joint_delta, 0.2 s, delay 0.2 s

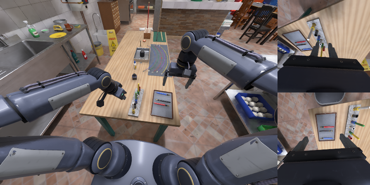R joints -18 19 13 81 -21 91 31, 430 -118 274, 0 0 -100, 0 100 0, 110. L joints -9 -10 7 123 -18 51 1, 357 176 193, 34 -15 -93, 37 93 -2, 30. Torso joints 430. Camera 47 14 638, 62 11 -77, 18 -98 0

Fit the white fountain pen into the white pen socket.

R500500500500500499500500 L456457544597509392510500
